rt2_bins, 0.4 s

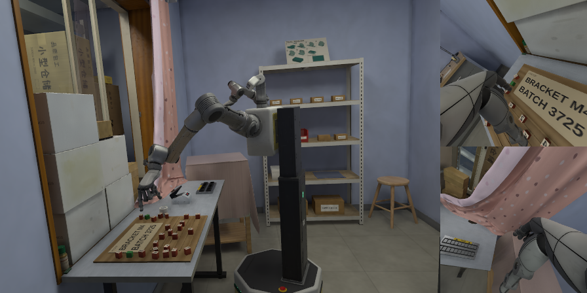R 407 -239 484, 0 0 -100, 100 0 0, 104, tips 9 -10 133, 25 112 135, 7 113 135, -11 113 131. L 387 709 174, -7 -13 -99, -4 -99 13, 73, tips 9 10 133, 17 -112 134, 6 -47 80, -11 -44 71. Base. Camera -474 1725 598, 43 -89 -14, -90 -42 -7

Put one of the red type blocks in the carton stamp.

0 128 128 128 128 128 128 0 128 128 128 128 128 128 128 128 128 128 128 128 80 179 131 148 118 178 74 128 128 128 128 128 128 128 128 128 128 128 128 128 128 128
